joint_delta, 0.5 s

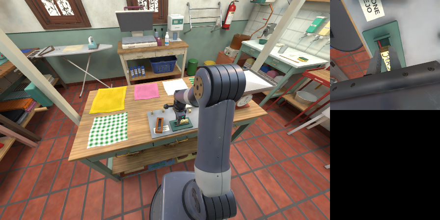R joints -12 37 92 -1 50 -95, 489 90 77, 0 -1 -100, 96 29 0, 19. Torso joints 535. Base. Camera 20 158 699, 67 3 -74, 5 -100 0

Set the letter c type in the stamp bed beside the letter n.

R499511501499488501492
